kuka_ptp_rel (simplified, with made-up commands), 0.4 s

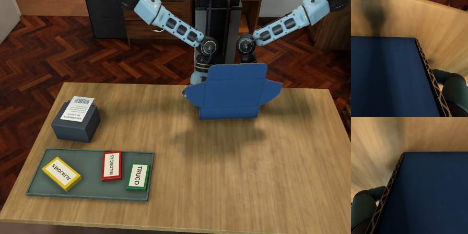R joints 84 23 -125 103 44 -65 10, 469 -104 6, 45 -12 -89, 0 99 -13, 5, tips 19 -12 107, 19 9 105, -19 9 107, -19 -12 108. L joints 82 21 -123 103 45 -71 18, 455 100 6, 43 18 -88, -14 98 14, 5, tips 19 12 107, 19 -10 106, -19 -11 106, -19 11 107. Torso joints 714. Base. Camera 1279 -147 802, -69 -4 -73, -3 100 -2

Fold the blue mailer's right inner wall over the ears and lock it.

R: PTP_REL {A1 -0.42, A2 -0.32, A3 0.01, A4 -1.04, A5 0.09, A6 0.51, A7 -0.38}
R: GRIP(0.0)
L: PTP_REL {A1 -0.29, A2 -0.15, A3 0.01, A4 -0.63, A5 0.03, A6 0.33, A7 -0.27}
L: GRIP(1.5)
L: SET_ring({ring_x 0.0, ring_y 0.4, ring_z 1.2})
SET_torso({t1 -0.9})
